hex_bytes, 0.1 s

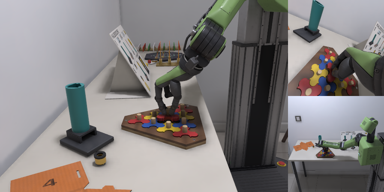R 58 295 671, -1 100 -2, -81 1 59, 5, tips 15 36 124, 24 55 126, 6 58 125, -10 42 58. Base. Camera 344, -1 35 94, 100 4 0

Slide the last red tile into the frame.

7FE7FB8018018007E4FFF800800800800800800800800800800800800800800800
